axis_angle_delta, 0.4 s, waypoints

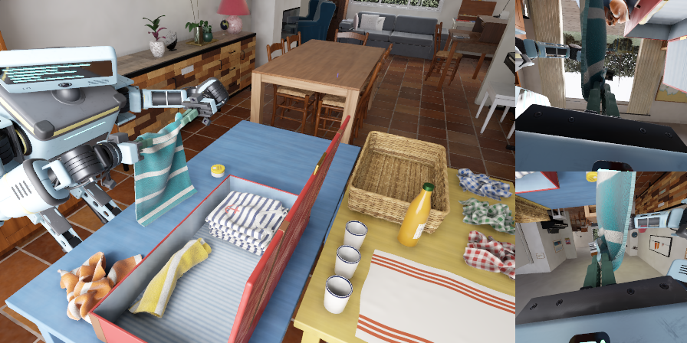R 541 -72 305, -2 98 -17, -99 -4 -14, 4. L 539 99 305, -1 -98 -18, 99 -4 15, 5. Base. Camera 1166 -675 740, -35 77 -54, 90 44 4

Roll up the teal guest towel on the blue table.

right position: 0.1 0.0 0.8; rotation: -0.01 0.98 -0.20 14.3; gripper: 0.0
left position: 0.1 0.1 0.9; rotation: 0.03 0.98 0.17 14.7; gripper: 0.0
base: 0.0 0.0 0.0
